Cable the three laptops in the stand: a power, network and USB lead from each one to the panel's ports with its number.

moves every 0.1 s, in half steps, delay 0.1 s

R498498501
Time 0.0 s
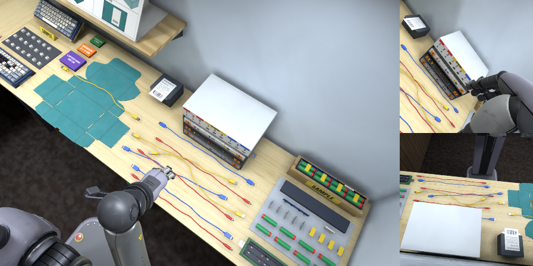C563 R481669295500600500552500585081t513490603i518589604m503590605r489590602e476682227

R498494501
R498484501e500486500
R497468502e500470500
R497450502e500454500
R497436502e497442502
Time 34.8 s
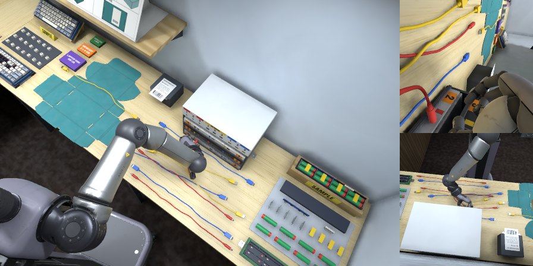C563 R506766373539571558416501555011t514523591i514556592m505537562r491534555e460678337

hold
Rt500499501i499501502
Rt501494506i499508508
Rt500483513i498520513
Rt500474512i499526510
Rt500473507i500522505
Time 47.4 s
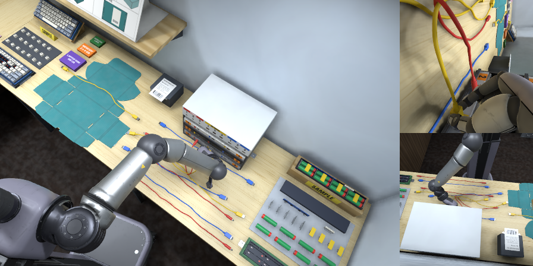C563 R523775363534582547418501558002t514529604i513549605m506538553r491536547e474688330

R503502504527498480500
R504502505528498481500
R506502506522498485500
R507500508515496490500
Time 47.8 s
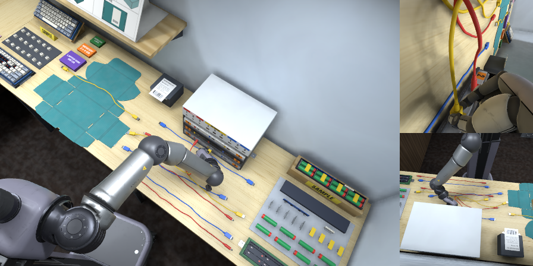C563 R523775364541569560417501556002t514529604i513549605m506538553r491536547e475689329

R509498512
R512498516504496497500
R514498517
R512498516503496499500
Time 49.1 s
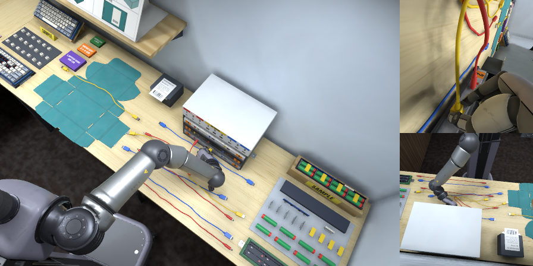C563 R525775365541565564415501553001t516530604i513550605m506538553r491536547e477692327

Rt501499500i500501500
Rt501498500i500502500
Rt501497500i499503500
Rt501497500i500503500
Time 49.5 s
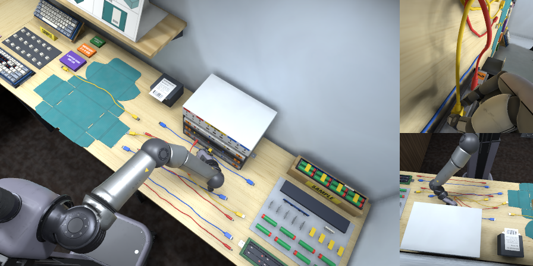C563 R524776364541565564415501553005t515527604i513553606m506538553r491536547e476691328

Rt499496500i500503499m500499504r500499504
Rt498497500m500499503r500498505
Rm500499507r500498506
Rm500499506r500499505
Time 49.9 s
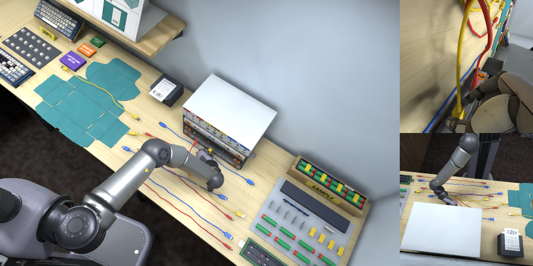C563 R524776364541565564415501553010t514524604i513556605m506537556r491535551e476692328

R498496499t499499501m500500505
R496492498r500500502
R495486497m500500502r500500501
R492476493
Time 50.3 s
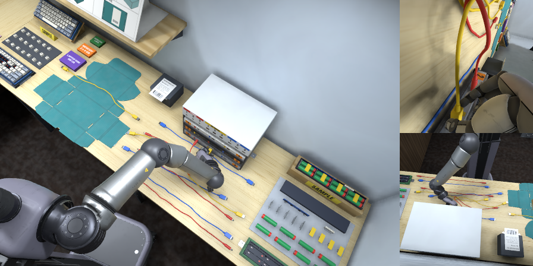C563 R524775364541565564415501553011t513523605i513556605m506536561r491534555e476691328

R491468488
R485462481r500500501
R484460475500502500500t499497500i499503501
R495470472499510502500
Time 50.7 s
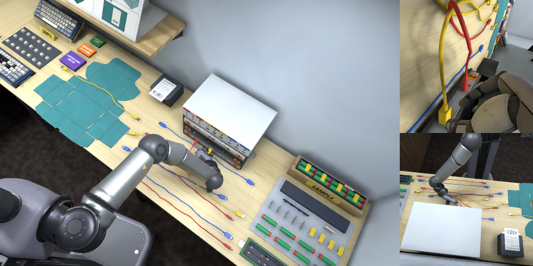C563 R522770362541565564415501553011t513523605i513556605m506536562r491534555e475687329

R510484469496520503500i500502500
R526494464495530504500
R539500458493538505500
R548500453492544507500
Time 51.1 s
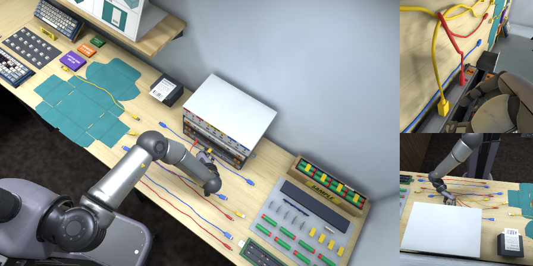C563 R525768356547566558422501563015t512520605i513558605m506536562r491534556e475683330

R551500453493546508500
R554496452493546508500
R556496451493548508500
R558494452493548508500
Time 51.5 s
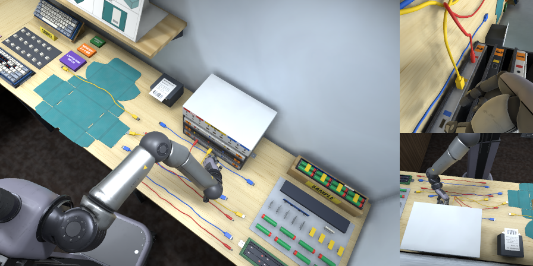C563 R534768348557571541441500581015t512520605i513558605m506536562r491534556e477680328

R557494454495548509500
R559494455497546510500
R558494456497546510500
R560494457497546510500
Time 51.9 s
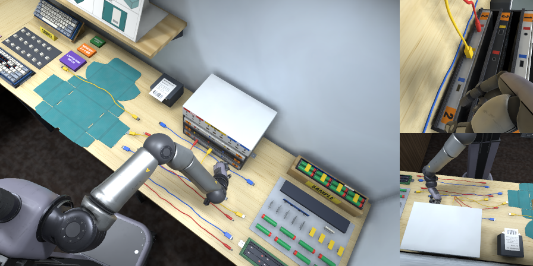C563 R544768340562575522466500594015t512520605i513558605m506536562r491534556e481678325

R558494461497548510500
R556494464499548511500
R556494469499548511500
R554496472499546511500
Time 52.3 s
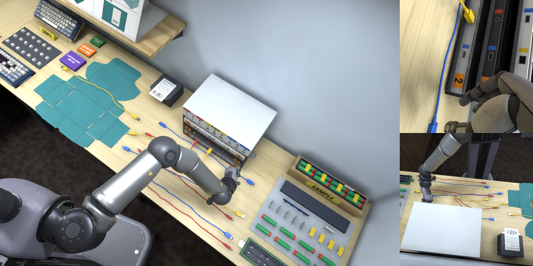C563 R553767333561579507489500599015t512520605i513558605m506536562r491534556e484677323

R552498476500546509500
R549502481501546510500
R543504487502548508500
R540506494504548509500
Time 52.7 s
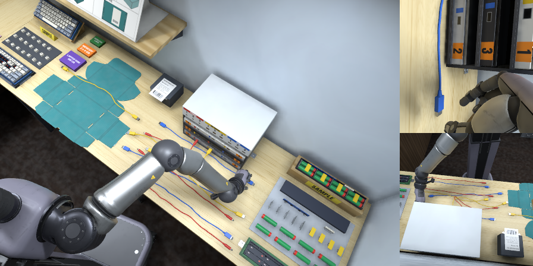C563 R562767329556583491516501599015t512520605i513558605m506536562r491534556e487676320

R533510502504546509500
R526514510504546509500
R518518517504544509500
R511518522503538506500
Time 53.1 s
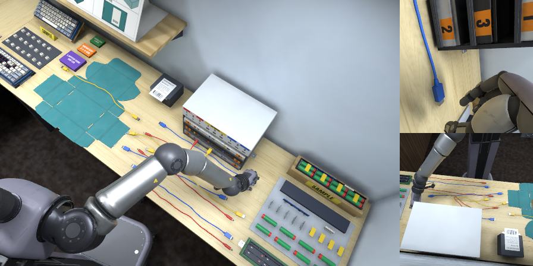C563 R569770328545586477545500589015t512520605i513558605m506536562r491534556e489677318

R505514521504528505500
R501508514503518504500
hold
hold
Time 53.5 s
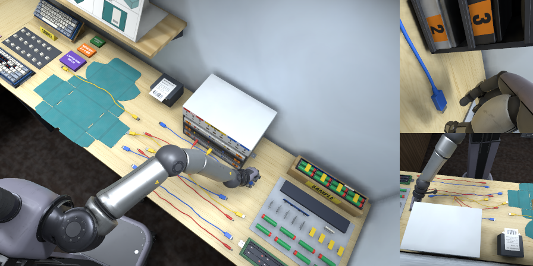C563 R570773331539588472558500582015t512520605i513558605m506536562r491534556e489680318

hold
hold
R489510512497496496500
R481522522497494494500
R480528523497494494500
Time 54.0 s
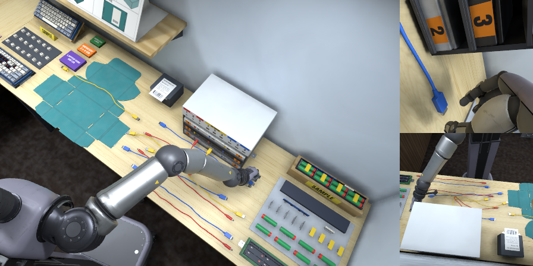C563 R570773332538588472559500581015t512520605i513558605m506536562r491534556e489681318

R484526516
R492524507
R495524502
hold
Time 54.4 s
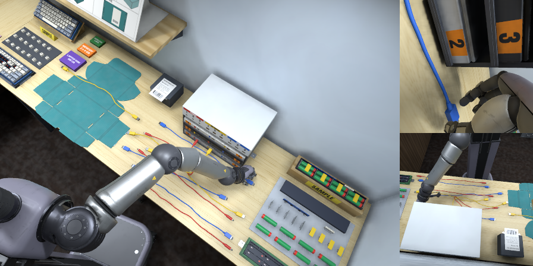C563 R567778335541586471557500582015t512520605i513558605m506536562r491534556e485687321

R497508501
hold
Rt501500499
hold
Ri500501501
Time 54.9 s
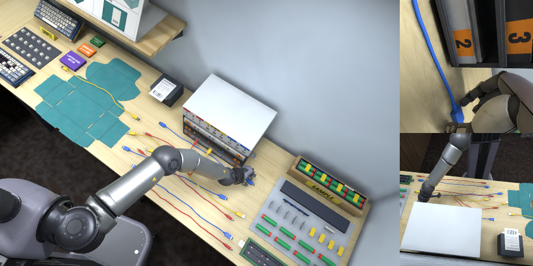C563 R567780335541586472557500582015t512519604i513558605m506536562r491534556e485689321

Rt501505500i500497500
Rt501504500
Ri500495500
Rt500504500
Ri501495500
